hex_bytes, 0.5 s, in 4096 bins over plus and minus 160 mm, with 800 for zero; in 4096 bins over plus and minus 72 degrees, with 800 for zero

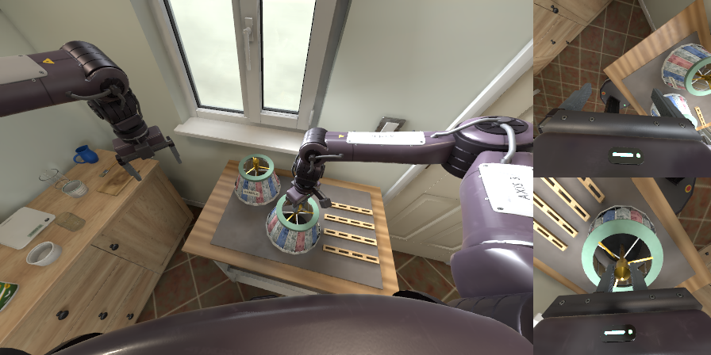R 120 576 326, 0 100 0, -80 0 -60, 28. L -332 409 366, 0 100 0, 81 0 58, 110. Base. Camera 809, 0 78 62, 100 0 0

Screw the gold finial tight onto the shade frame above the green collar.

7F57FF80D802802BCAFF68037FD801800800800000800800800
